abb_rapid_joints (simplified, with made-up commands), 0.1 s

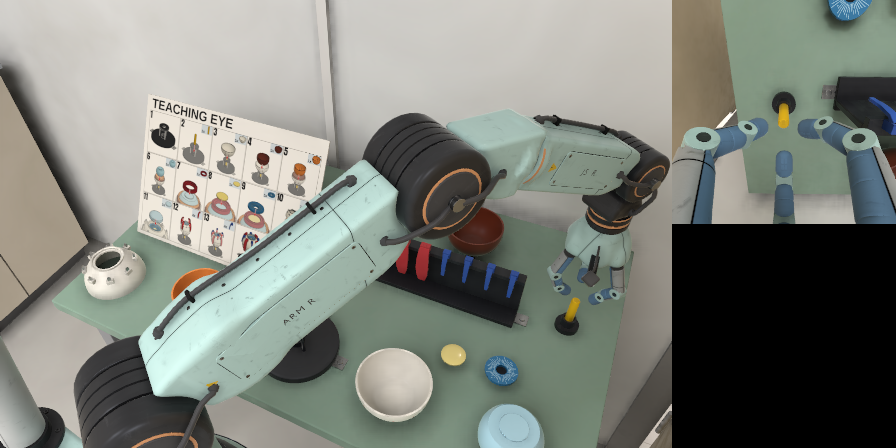R joints 29 52 57 4 64 -97, 558 -324 911, 0 0 -100, 40 92 -1, 33, tips 0 -26 146, 21 12 145, -21 12 145. Torso joints 276. Base. Camera -131 -339 1646, 58 42 -70, 54 -84 -6
MoveAbsJ [29.4,52.3,57.2,3.9,63.7,-97.3], v10, fine, tool0;
g_MoveTo 33.3;
Set_thumb [0.0,-26.1,145.9];
Set_index [20.6,12.2,145.5];
Set_middle [-20.6,12.1,145.5];
Set_torso [276.5];
Set_base [0.0,0.0,0.0];

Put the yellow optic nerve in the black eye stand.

MoveAbsJ [29.3,53.5,57.6,4.0,62.1,-97.3], v100, fine, tool0;
g_MoveTo 39.5;
Set_thumb [0.0,-27.9,146.3];
Set_index [24.1,14.2,146.3];
Set_middle [-24.2,14.2,146.3];
